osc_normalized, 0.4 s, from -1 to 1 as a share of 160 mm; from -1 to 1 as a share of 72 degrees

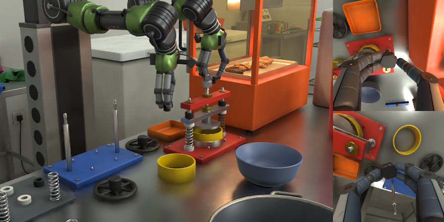R 554 -108 184, 0 0 -100, 45 -89 0, 27, tips 0 -23 145, 12 21 146, -12 21 146. L 522 155 210, 0 0 -100, 25 97 0, 28, tips 0 25 144, 12 -21 146, -12 -20 146. Base. Camera 1282 -932 488, -63 72 -29, 75 66 0

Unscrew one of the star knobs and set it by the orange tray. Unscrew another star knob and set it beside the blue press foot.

[-0.061, -0.316, -0.452, -0.001, -0.001, -0.116, 0.80, 0.000, 0.000, 0.000, 0.000, 0.000, 0.000, 0.000, 0.000, 0.000, -0.415, 0.017, -0.270, -0.001, -0.002, -0.211, 0.80, 0.000, 0.000, 0.000, 0.000, 0.000, 0.000, 0.000, 0.000, 0.000, 0.000, 0.000, 0.000]
